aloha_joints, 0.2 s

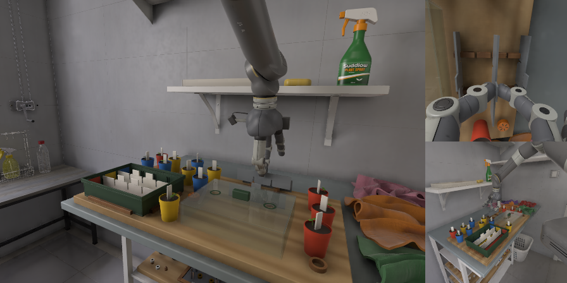R joints 1 48 27 81 -38 55 -21, 712 206 105, 13 9 -99, 78 61 16, 0, tips 0 -12 175, 30 116 164, 0 9 178, -30 116 164. Torso joints 752. Base. Camera 326 -269 294, 42 89 -19, 91 -42 3
[0.019, 0.845, 0.472, 1.421, -0.662, 0.951, -0.366, 0.00, 0.000, -0.012, 0.175, 0.030, 0.116, 0.164, 0.000, 0.009, 0.178, -0.030, 0.116, 0.164, 0.752, 0.000, 0.000, 0.000]

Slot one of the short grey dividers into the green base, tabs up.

[0.025, 0.792, 0.488, 1.407, -0.653, 1.033, -0.416, 0.00, 0.000, 0.000, 0.170, 0.030, 0.109, 0.169, 0.000, -0.010, 0.168, -0.030, 0.109, 0.169, 0.752, 0.000, 0.000, 0.000]
